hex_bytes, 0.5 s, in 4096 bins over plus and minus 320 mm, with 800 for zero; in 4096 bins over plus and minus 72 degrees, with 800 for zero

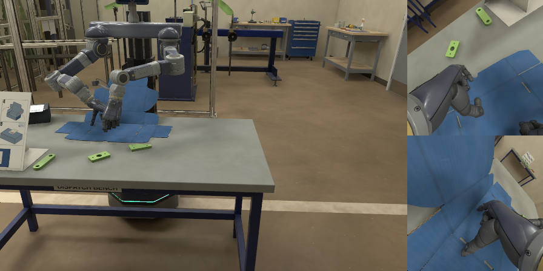R -500 590 1501, 1 100 -1, 98 0 17, 74, tips 15 -14 122, 15 106 123, 6 44 75, -9 41 66, -21 39 59. L -428 548 1347, -17 92 35, 10 -34 93, 29, tips 16 -16 107, 16 -77 107, 6 -44 74, -10 -40 66, -22 -39 60. Base. Camera 601, 1 40 92, 100 -2 0

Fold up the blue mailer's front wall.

8007FD80180080080063B80280A7FC8077FC7FD80080080080080080080080080092572E8547E186279CB37800800800800800800800800800800800800800800800800800800
